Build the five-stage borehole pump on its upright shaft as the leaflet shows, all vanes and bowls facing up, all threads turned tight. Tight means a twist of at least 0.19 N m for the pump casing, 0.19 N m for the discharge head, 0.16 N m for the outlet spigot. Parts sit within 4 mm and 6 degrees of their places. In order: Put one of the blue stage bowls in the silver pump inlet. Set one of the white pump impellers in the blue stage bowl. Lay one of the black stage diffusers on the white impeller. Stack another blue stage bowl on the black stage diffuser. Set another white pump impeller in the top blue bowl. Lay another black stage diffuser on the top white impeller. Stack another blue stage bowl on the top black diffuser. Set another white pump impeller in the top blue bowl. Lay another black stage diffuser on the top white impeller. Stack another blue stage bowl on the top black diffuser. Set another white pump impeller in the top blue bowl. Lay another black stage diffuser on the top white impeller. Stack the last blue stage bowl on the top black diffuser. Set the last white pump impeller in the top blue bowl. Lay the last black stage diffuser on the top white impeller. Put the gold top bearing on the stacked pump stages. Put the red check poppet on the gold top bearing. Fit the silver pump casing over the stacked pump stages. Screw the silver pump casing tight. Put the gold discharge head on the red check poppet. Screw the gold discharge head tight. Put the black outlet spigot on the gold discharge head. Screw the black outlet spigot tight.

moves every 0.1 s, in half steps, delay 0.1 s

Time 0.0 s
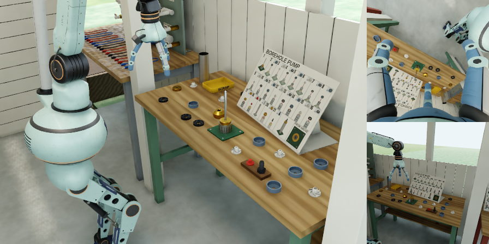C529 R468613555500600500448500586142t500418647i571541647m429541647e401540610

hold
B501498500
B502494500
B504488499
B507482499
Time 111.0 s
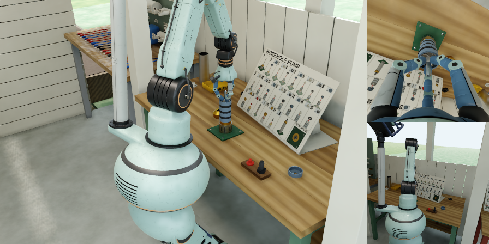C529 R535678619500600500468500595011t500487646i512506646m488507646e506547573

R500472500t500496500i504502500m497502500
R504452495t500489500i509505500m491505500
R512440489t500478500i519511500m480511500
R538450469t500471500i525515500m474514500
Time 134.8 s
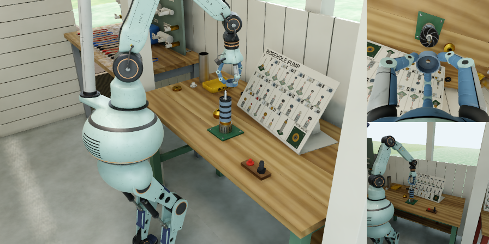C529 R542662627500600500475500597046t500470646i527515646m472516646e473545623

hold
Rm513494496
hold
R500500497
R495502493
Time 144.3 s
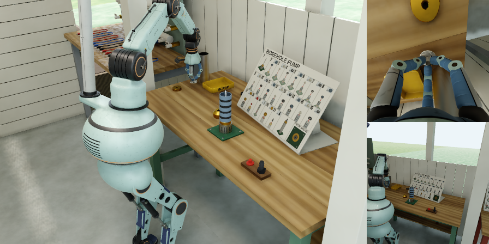C529 R504705750500600501527499596011t500487646i511507646m488507646e475590686

R506414438t500507496m508495495
R505410435t500508496i490493494m509495495
R505410435
R507410437
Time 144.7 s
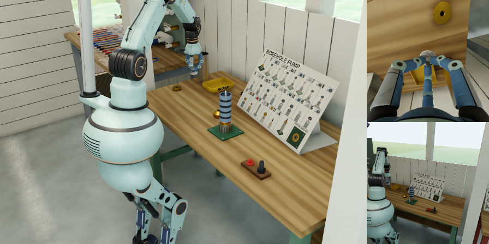C529 R506684735500600501527499596010t500487646i511507646m489506646e473568671

R507408437
R506414431
R507420427
R509428415
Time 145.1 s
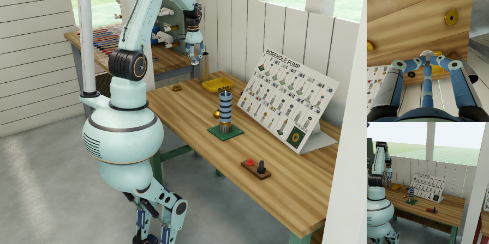C529 R507666721500600501527499596010t500487646i511507646m489506646e468554656

R511440409
R513456400
R512472397
R515486392
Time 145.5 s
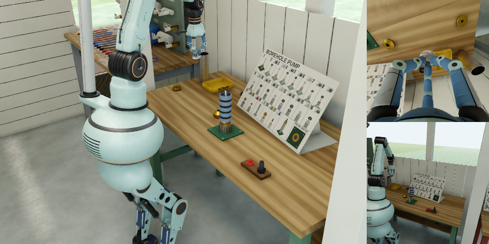C529 R509654701500600501527499596010t500487646i511507646m489506646e462545640

R516498390
R520508391
R523512393
R525512395
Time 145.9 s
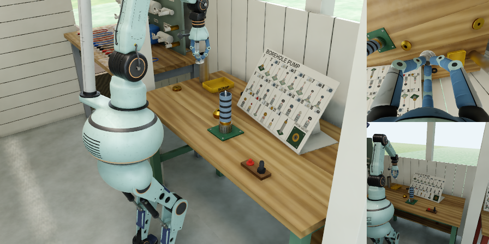C529 R512654680500600501527499596010t500487646i511507646m489506646e459541631

R529512393
R533512394
R538512395
R541512397
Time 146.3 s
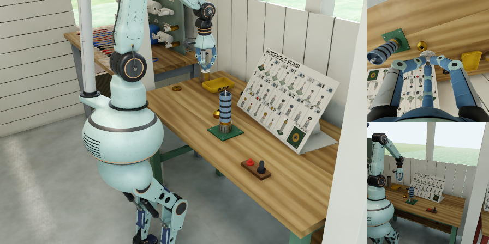C529 R518656657500600501527499596010t500487646i511507646m489506646e457540626

R544512400
R548512400
R549510403
R544508415
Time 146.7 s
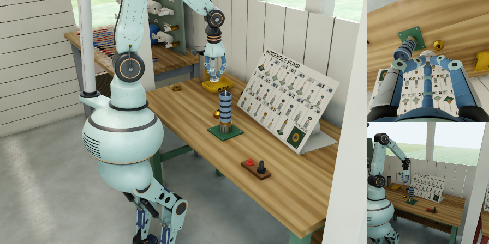C529 R526658635499600501527499596010t500487646i511507646m489506646e460540623

R537508435
R528506456
R516504474
R507502488
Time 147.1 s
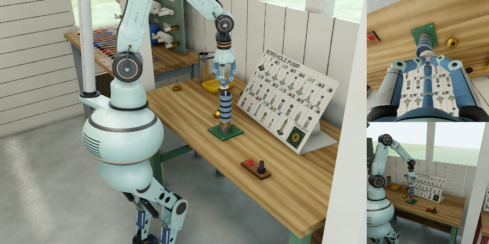C529 R534660621499600501527499596010t500487646i511507646m489506646e467542621

hold
hold
hold
R500504500
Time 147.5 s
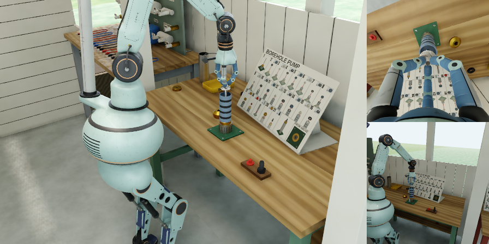C529 R535660619500600500527500596010t500487646i511507646m489506646e468542621

R500508500
R500512500
R500514500
R500514500
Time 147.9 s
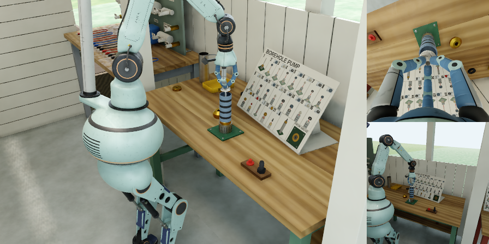C529 R535663619500600500527500596010t500487646i511507646m489506646e469543621

R500514500i490492494m509496496
R500522500
R500528500
R500528500
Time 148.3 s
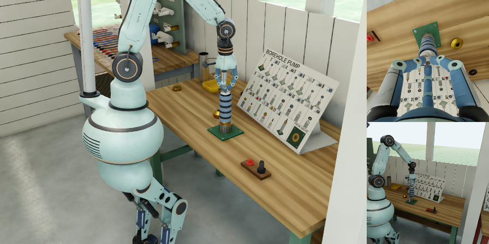C529 R535666619500600500527500596010t500487646i511506646m489507646e471543621

R500522500
R500514500
R500508500
hold
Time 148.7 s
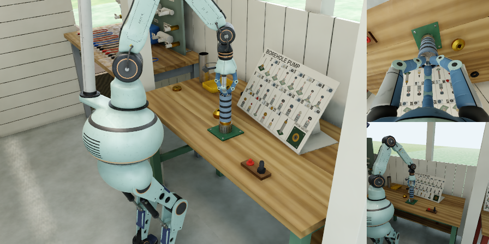C529 R535670619500600500527500596010t500487646i512506646m489507646e475545621

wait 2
R500498500t500504498i495496497m504498498
R500492500t500499500i499500500m501500500
R500484503t500498500i502501500m498501500
R503476510t500496500i503502500m496502500
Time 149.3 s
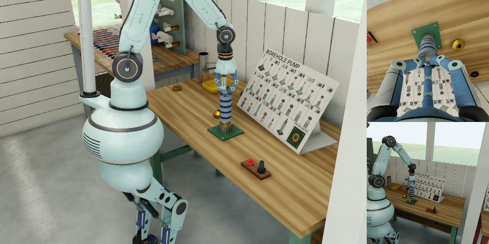C529 R535670619500600500527500596012t500485646i512507647m488507646e473544621

R506470528500496500500t500490500i509505500m490505500
R511472550500494500500t500478500i519511500m481511500
R518488573500492500500t500472500i526515500m475515500
R523504593500490500500i520512500
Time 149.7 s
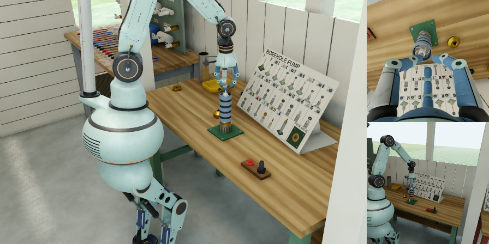C529 R536664625500600500525500597032t500475646i520511647m480512646e471544623

R524514598500490500500m488507500
R524516601502490501500
R523514600503488500500
R524514598503488500500
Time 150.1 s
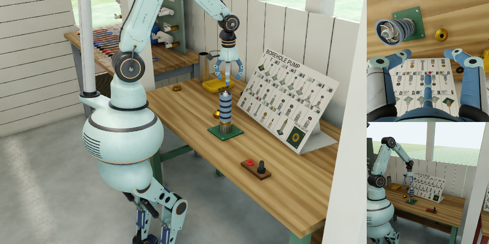C529 R541666646500600499517501598076t500454646i540523647m460523646e477548629

R524514598501490498500
R524516601501490498500
R524518601503490500500
R527520598503488500500
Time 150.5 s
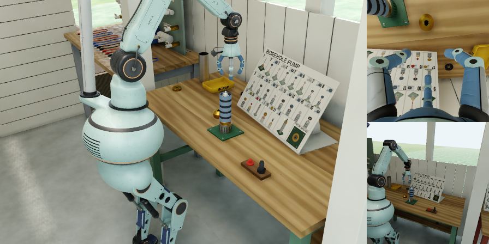C529 R547670670500600499508501600077t500453646i540523647m460524646e486556641

R530526598501488498500
R532536592501490498500
R534546586502490501500
R537556578503490500500
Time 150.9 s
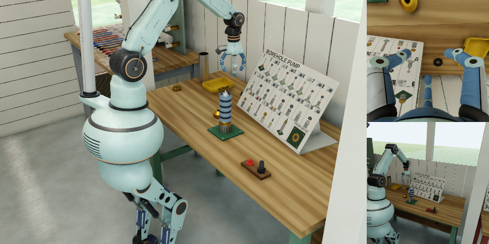C529 R553675688500600499501501600077t500453646i540523647m460524646e491564650

R539566569501488498500
R540572562501488498500
R541578558503490500500
R543578552503490500500
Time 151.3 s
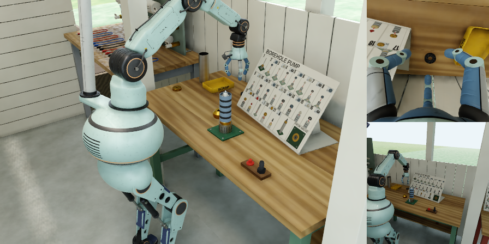C529 R561688704499600499493501600077t500453646i540523647m460524646e501582660

R537568540501490498500
R529556531501490498500
R519536521502490497500
R511522512501492498500
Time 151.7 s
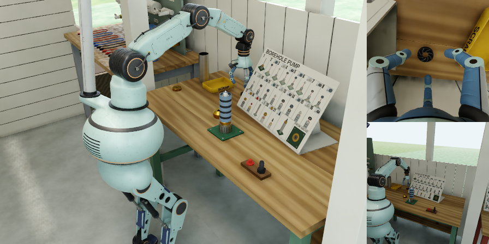C529 R569704714499600499484500599077t500453646i540523647m460524646e508604667

R505510507501496498500
R502504501
hold
hold
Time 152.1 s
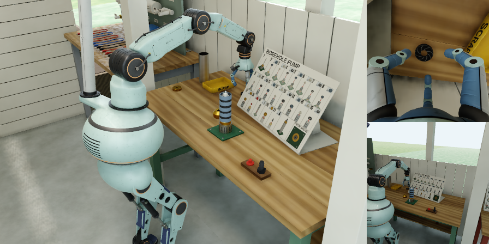C529 R570706715500600500482500598077t500453646i540523647m460524646e508606667

R507514495t500505500i496498500m504497500
R513528490
R513538490t500505500i496498500m504497500
R508542493t500505500i496497500m504498500
